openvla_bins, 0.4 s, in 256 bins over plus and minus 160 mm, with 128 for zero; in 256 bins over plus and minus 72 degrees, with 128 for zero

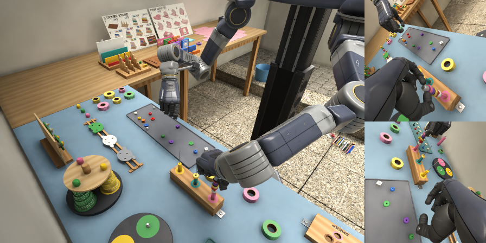R -30 -23 841, -1 80 60, 7 59 -80, 10, tips 17 29 106, 18 66 108, 7 43 74, -10 40 66, -22 39 59. L 94 164 606, -1 77 64, 33 60 -72, 8, tips 18 -30 107, 18 -61 108, 7 -45 62, -10 -43 56, -22 -42 51. Base. Camera 1444, 0 -79 -62

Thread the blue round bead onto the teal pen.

128 128 128 128 128 128 28 128 128 128 128 128 128 128 128 128 128 128 128 128 128 128 128 128 128 127 116 119 27 128 127 127 128 127 128 128 128 134 128 130 132 127 129 131 128 128 128
